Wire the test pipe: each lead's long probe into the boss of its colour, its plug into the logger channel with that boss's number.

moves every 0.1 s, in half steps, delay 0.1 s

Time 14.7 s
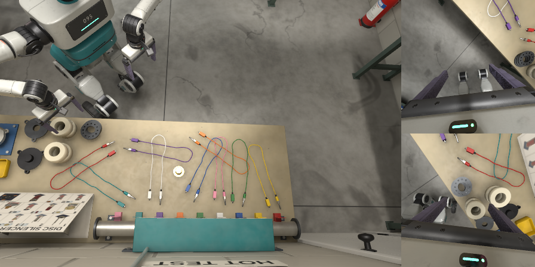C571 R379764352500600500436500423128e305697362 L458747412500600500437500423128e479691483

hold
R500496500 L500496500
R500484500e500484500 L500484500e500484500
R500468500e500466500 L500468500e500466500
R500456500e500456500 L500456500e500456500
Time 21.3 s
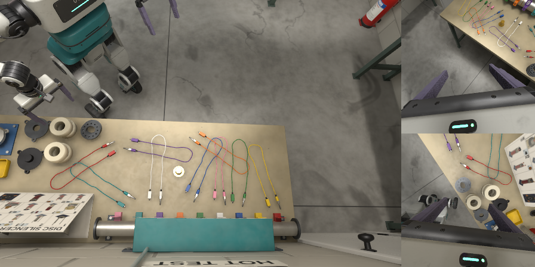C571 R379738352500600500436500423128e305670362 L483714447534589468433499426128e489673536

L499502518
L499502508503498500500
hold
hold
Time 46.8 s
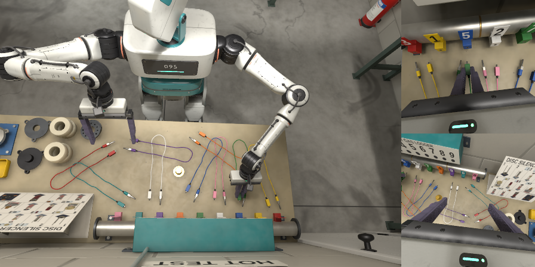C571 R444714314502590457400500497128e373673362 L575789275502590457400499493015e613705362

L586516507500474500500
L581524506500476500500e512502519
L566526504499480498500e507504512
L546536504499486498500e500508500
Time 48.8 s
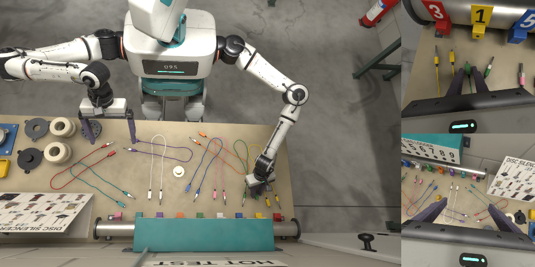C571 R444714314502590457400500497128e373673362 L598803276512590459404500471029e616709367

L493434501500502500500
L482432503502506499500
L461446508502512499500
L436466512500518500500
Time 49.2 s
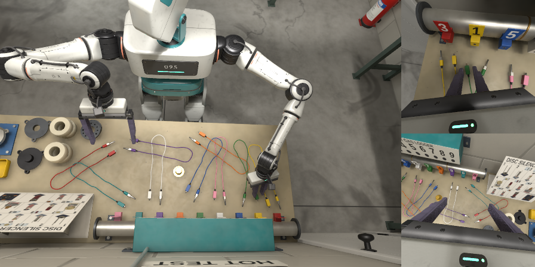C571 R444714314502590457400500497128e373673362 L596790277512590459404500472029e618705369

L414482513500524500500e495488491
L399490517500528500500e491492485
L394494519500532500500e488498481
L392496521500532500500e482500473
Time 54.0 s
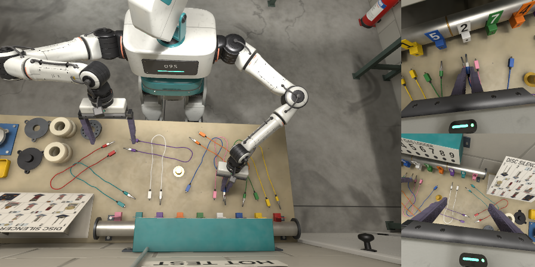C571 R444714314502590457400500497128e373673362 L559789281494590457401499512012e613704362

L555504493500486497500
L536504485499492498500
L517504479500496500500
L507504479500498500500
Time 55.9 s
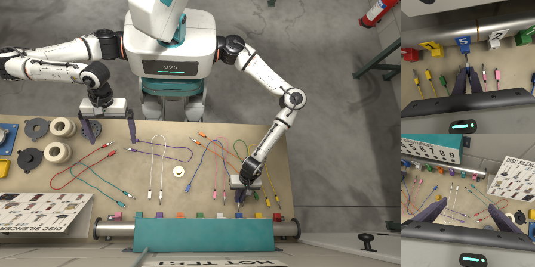C571 R444714314502590457400500497128e373673362 L573791269500590457400500500012e610706358

L500500497
hold
hold
L500500487
L500500474
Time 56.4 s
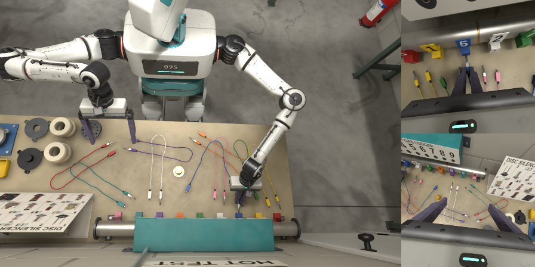C571 R444714314502590457400500497128e373673362 L573791268500590457400500500012e610706358

L500500470
L501498469
L500498467
L501498466
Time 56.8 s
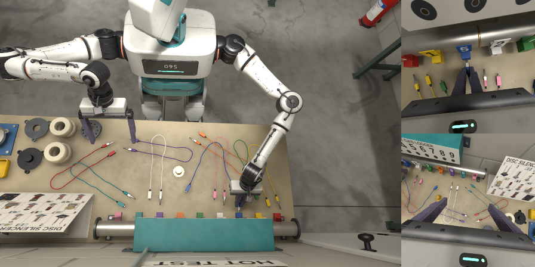C571 R444714314502590456400500497128e373673362 L573791264500591459400500500012e606706355

L500498467
L501498469
hold
hold
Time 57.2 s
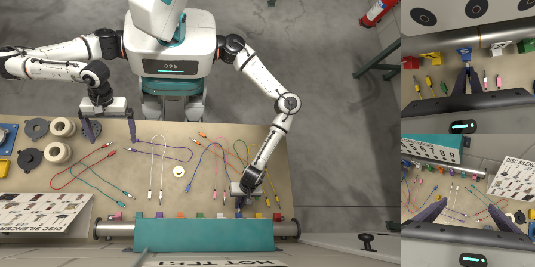C571 R444714315502590456400500497128e373673362 L573791262500592460400500500012e605707353

hold
L500498474
L501498472
hold
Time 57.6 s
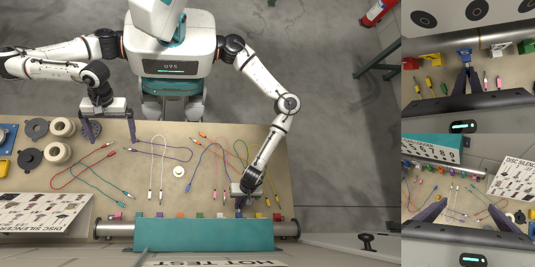C571 R443714315502590456400500497128e373673362 L573791262500592460400500500012e605707353

hold
L500498490
L500498500
L499498506
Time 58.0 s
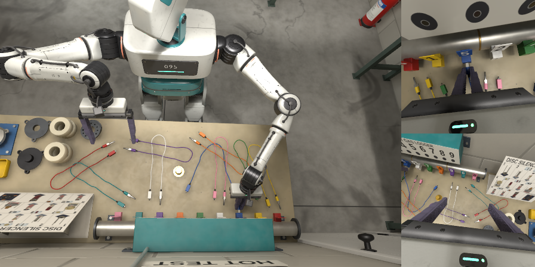C571 R444714314502590457400500497128e373673362 L573791261500591458400500500012e605707353

L500498510
L499498511
hold
L500498510
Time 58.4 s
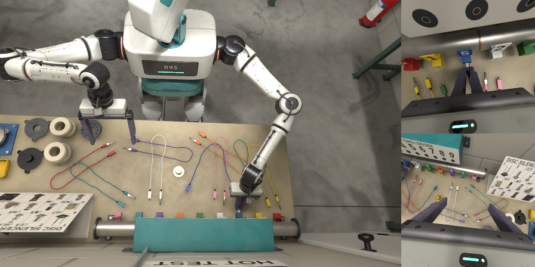C571 R444714314502590457400500497128e373673362 L573791261500590456400500500012e606707354

L499498511
hold
hold
L500500500
L499500488
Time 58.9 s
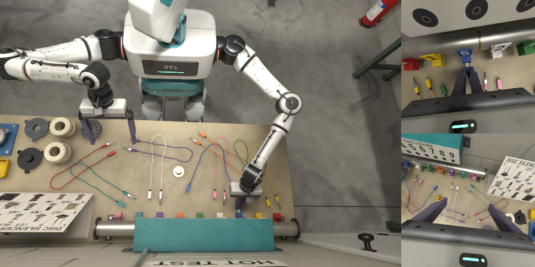C571 R444714314502590457400500497128e373673362 L573791261500590456400500500012e606707355

L500500480
L502500473
L502500473
hold
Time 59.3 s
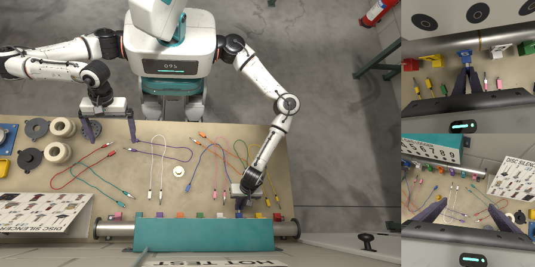C571 R444714315502590456400500497128e373673362 L573791261500591459400500500012e604708353

L500500487
L500500497e509492508
L500500503
L499500506
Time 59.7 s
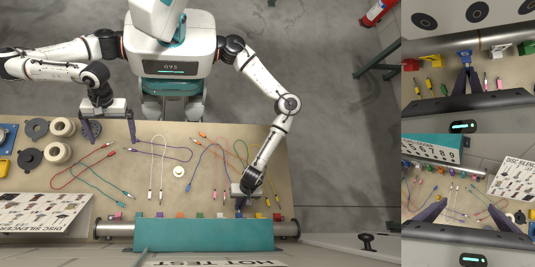C571 R444714314502590457400500497128e373673362 L573791261500591458400500500012e605707353

hold
hold
hold
L499500496
L500500487
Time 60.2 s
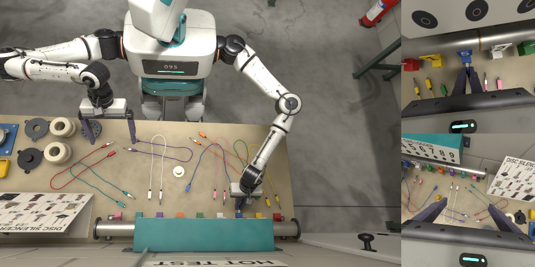C571 R444714314502590457400500497128e373673362 L573791261500590457400500500012e606707354

L500500477
L501500469
L501500469
hold
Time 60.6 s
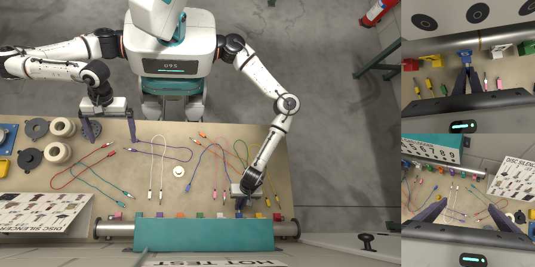C571 R444714315502590456400500497128e373673362 L573791261500591460400500500012e604707352

L501502482
L501502494
L500500500
L500500503
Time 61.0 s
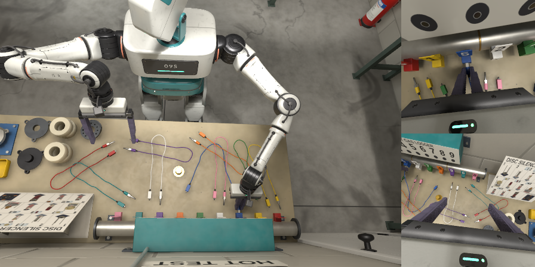C571 R444714314502590457400500497128e373673362 L573791261500591458400500500012e605707353

hold
hold
hold
L500500503500500500517
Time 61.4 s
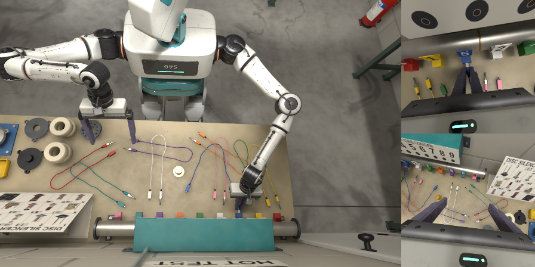C571 R444714314502590457400500497128e373673362 L573791261500590457400500500012e605707354

hold
hold
hold
hold
hold
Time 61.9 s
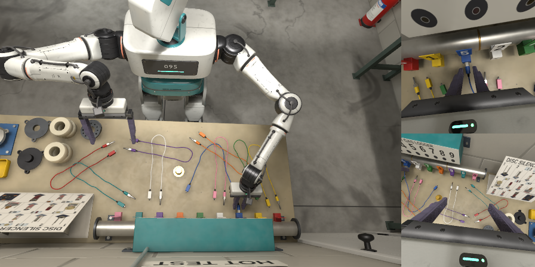C571 R444714314502590457400500497128e373673362 L573791262500590457400500500029e606707354

L499488506
L499468516
L500452523
L500450530
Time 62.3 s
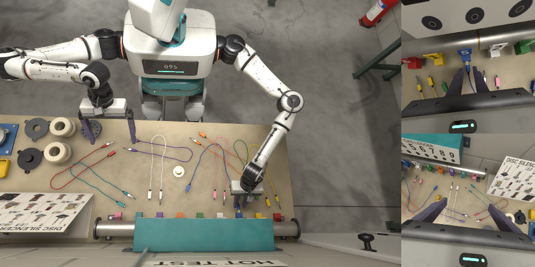C571 R444714314502590457400500497128e373673362 L573786264500590457400500500029e607706355

L489458531500502500500e519474518
L475476530500506500500
L456490529501510502500
L436500532503514500500
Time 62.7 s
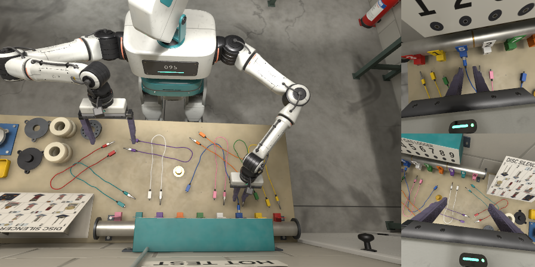C571 R444714314502590457400501497128e373674362 L569779270499590457400500503029e611701360

L421506539502518499500
L409508543500520500500
L403506545500520500500e481500479
L403506545501522502500e480496478
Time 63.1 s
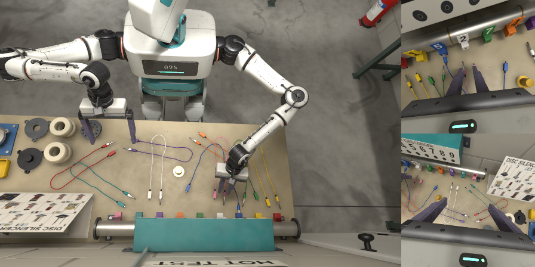C571 R444714314501590457400500497128e373673362 L548780281492590458402500518029e609701357

L403508545501522502500
L404510546500520500500
L412506540500520500500
L425504533501518502500
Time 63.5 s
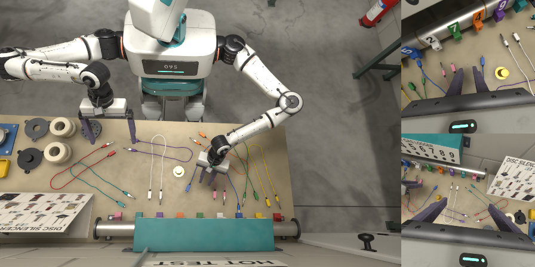C571 R444714314501590457400500497128e373673362 L530781290486590459405500532029e604702352

L442512520501512502500
L457522503500508500500e469508476
L473524491
L487520487
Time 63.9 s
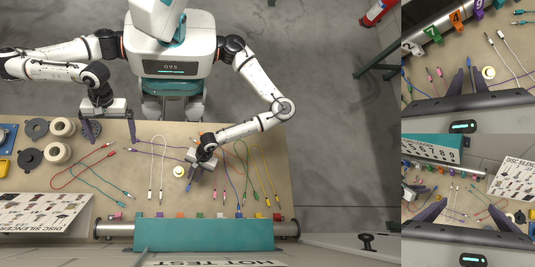C571 R444714314501590457400500497128e373673362 L518785293483590461408500540029e597704347

L494516489
L497510492
hold
hold
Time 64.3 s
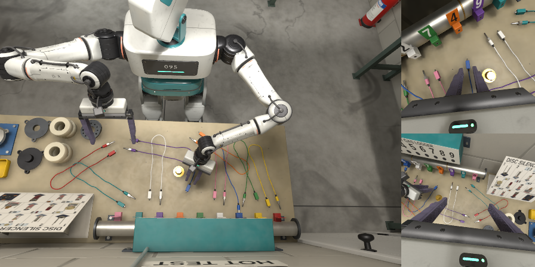C571 R444714314502590457400500497128e373673362 L517788290483590461408500540029e595706345

L500500500
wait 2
L497520490
L492542481500502500500
L490558477
L492560476
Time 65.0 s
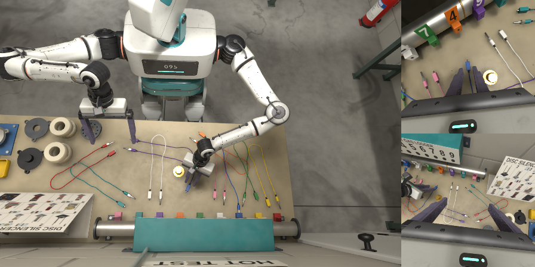C571 R444714314502590457400500497128e373673362 L516794288483591461409500541029e591710343

L495550484e477522490
L497536492
L500518497
hold
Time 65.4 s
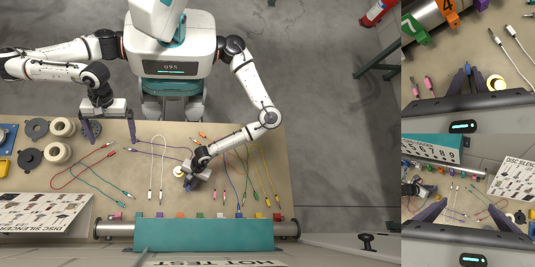C571 R444714314502590457400500497128e373673362 L514803285483591461409500541029e588714342

hold
L498500501500500500471
hold
hold
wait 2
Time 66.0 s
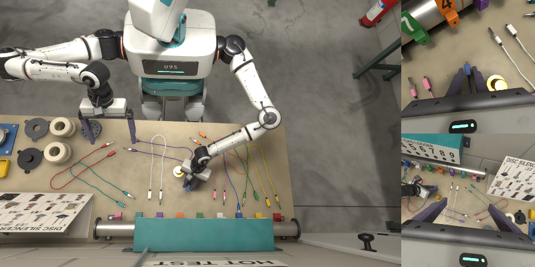C571 R444714314502590457400500497128e373673362 L514804285482590461409500541025e588714342

hold
hold
hold
L502474499
L502444499
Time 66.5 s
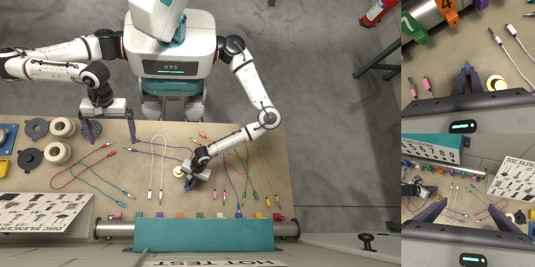C571 R444714314502590457400500497128e373673362 L514802285482590461409500541015e589713342

L504418495500496500500
L510404490502490499500
L520400477502482499500e507442499
L528402468500474500500
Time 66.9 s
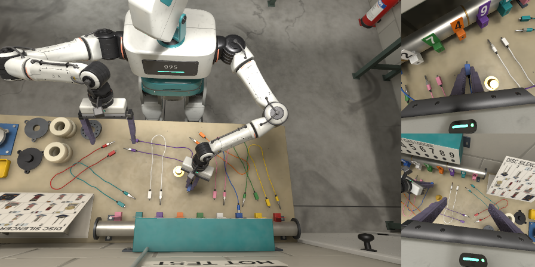C571 R444714314502590457400500497128e373673362 L516785283485590460407500536015e591706343

L535404460500470500500
L538410458500468500500
L533418461500470500500
L529430465500474500500
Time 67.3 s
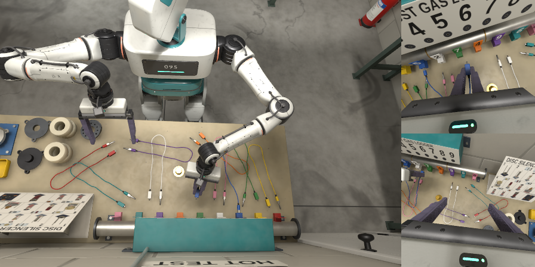C571 R444714314502590457400500497128e373673362 L524764274494590458401500514015e591696343

L520448467500480500500e481472492
L513468467499486498500e481480492
L508488471e484492492
L502498476
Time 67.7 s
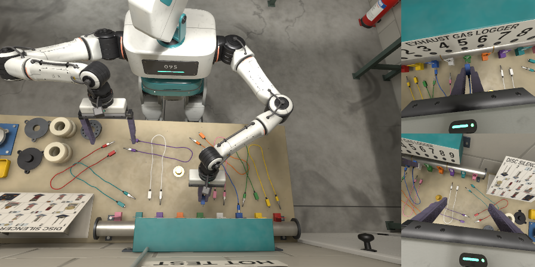C571 R444714314502590457400500497128e373673362 L527754267500591457400500500015e588690341

L501502482
L500502490
L499502496
hold
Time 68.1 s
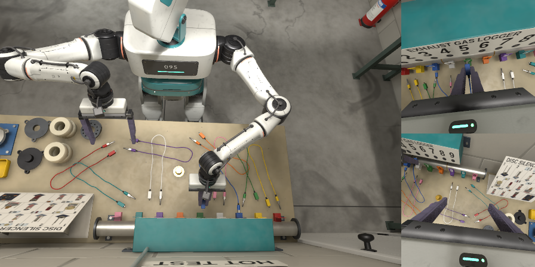C571 R444714314502590457400500497128e373673362 L528754264500590457400500500015e586690340

hold
hold
L501500482
L501500466501498502500
L500500467
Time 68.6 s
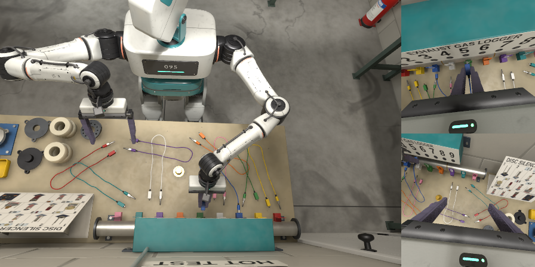C571 R444714314502590457400500497128e373673362 L528754260500591458400500500015e583691339

L499500476
L500498480
L500500480
L500500474
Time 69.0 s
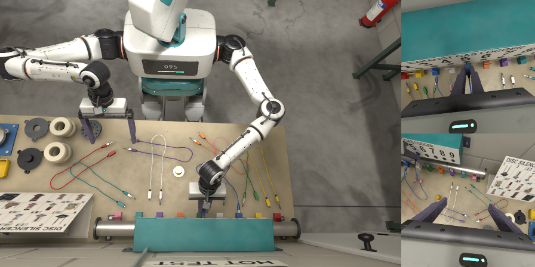C571 R444714315502590456400500497128e373673362 L528754256500591459400500499015e580692338

L501500472
L501502472
hold
hold
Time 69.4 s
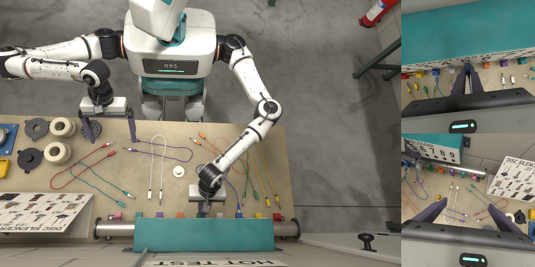C571 R444714315502590456400500497128e373673362 L528754255500592460400500499015e578692337

hold
L500502477
L500502474
hold
hold
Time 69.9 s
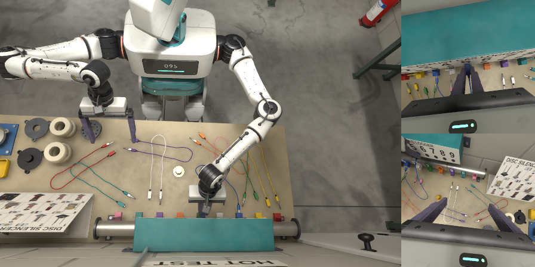C571 R444714315502590456400500497128e373673362 L528754255500592460400500500015e578692337

L501502484
L499502493
L499500498
L500500503
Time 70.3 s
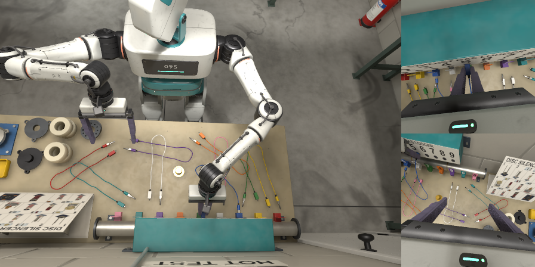C571 R444714314502590457400500497128e373673362 L528754255500591458400500499015e580692337

hold
hold
hold
L500500503500502500514
hold
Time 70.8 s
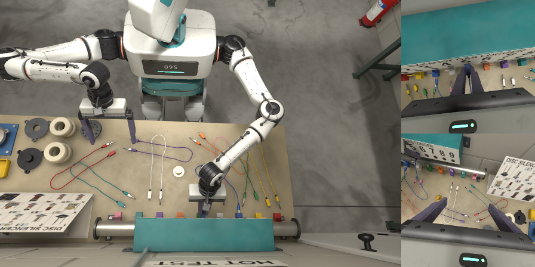C571 R443714314502590457400500497128e373673362 L528754255500590457400500500015e580692337

hold
hold
hold
hold
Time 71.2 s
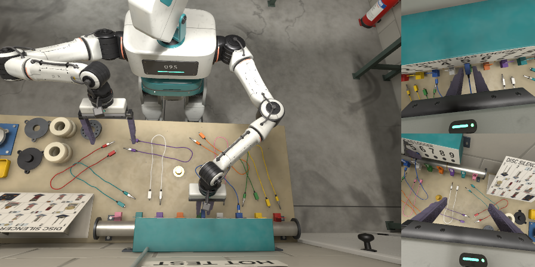C571 R444714314502590457400500497128e373673362 L527754256499590457400500500029e581692338

L499488506
L499468516e506476505
L501452524
L502450529
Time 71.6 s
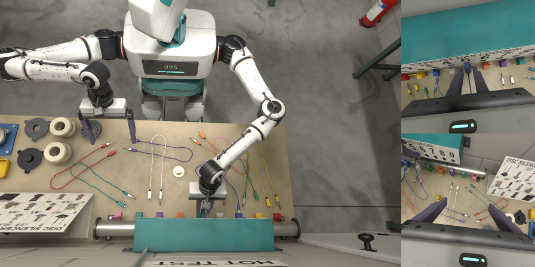C571 R444714314502590457400500497128e373673362 L527751257499590457400499500029e582690338

L508464529500498500500
L520486525502496499500
L536508523502494499500
L554528521500492500500
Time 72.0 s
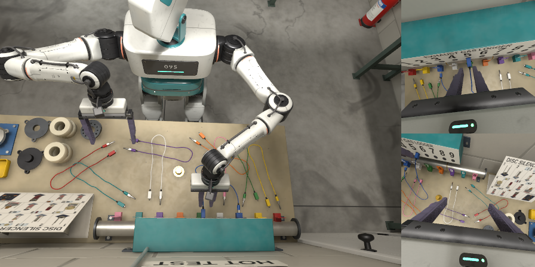C571 R444714314502590457400500497128e373673362 L530744263500590457400500499029e586686341

L570542524501492502500
L580550529501490502500e561518539
L586552529500488500500
L586550529500488500500
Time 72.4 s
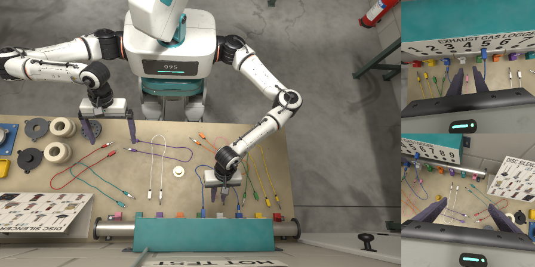C571 R444714314502590457400501497128e373673362 L547753269503590457400499491029e601691350

L586552529502488499500
L586552529502488499500
L587552531500488500500e544518550
L587552531500488500500e540514552
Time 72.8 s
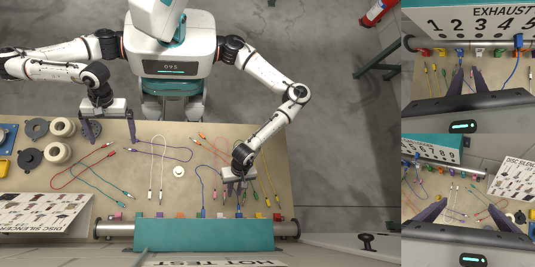C571 R444714314502590457400501497128e373673362 L563763275507591458401500483029e610695358

L585552531500488500500
L583550529500490500500
L579548527502490499500
L570544522502490499500
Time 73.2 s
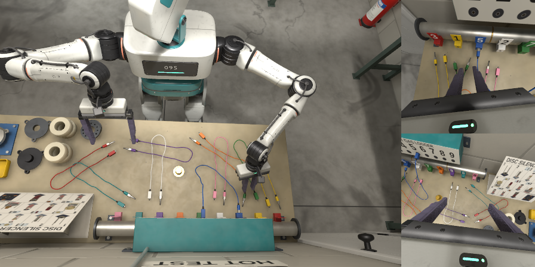C571 R444714314502590457400501497128e373674362 L585776282511591459404499474029e620700372

L553538510500492500500
L538536496
L523532487500498500500
L510524487e493502488
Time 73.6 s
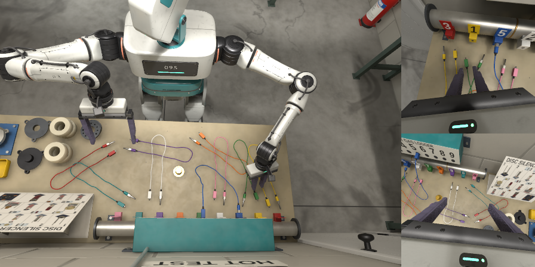C571 R444714314502590457400500497128e373674362 L595784283513591460405499469029e621703374

L504514489e494500489
L502508493e495498491
L500506497
hold
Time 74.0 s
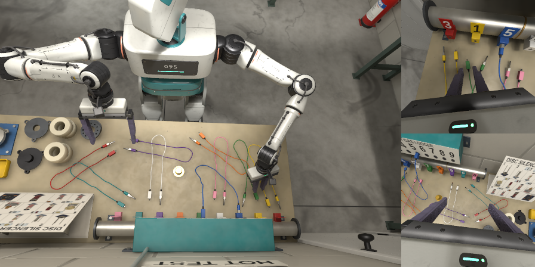C571 R443714314501590457400500497128e373673362 L596788281513591460405500469029e620703372

L500500500
hold
hold
L503522490
L508544481500498497500
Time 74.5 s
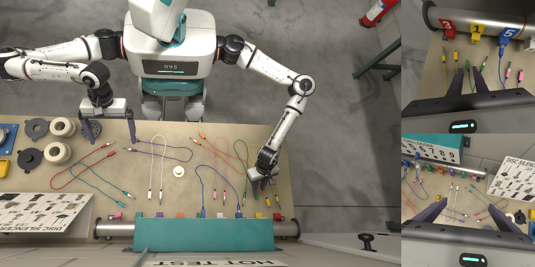C571 R444714314502590457400500497128e373673362 L596788281513591460405499469029e620703372

L508558478
L508560481
L506550488
L502534493
